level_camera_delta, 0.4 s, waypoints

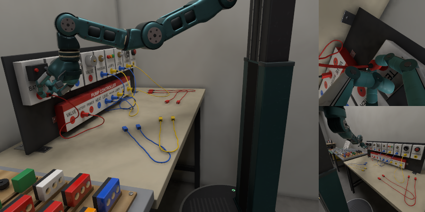R -376 171 724, -68 71 20, -67 -71 21, 23, tips 0 27 114, 14 8 151, -14 8 151. Base. Camera 372, -1 30 95, 100 5 0

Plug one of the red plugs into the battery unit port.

R496499501500500500485t500500499i481489488m519489488
